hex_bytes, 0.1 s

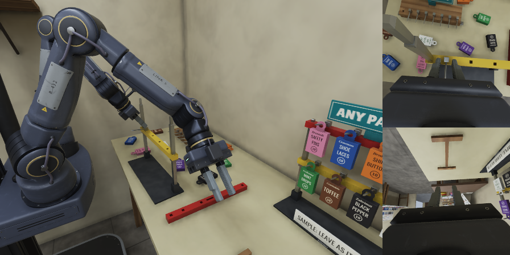R 74 331 385, 38 71 -59, 84 -1 54, 29. L -238 339 882, 48 82 31, 54 1 -84, 28. Base. Camera 559, -1 38 92, 100 2 0

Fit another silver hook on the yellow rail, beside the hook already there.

800800800800800800BD97C57977208467C4855B14800800800
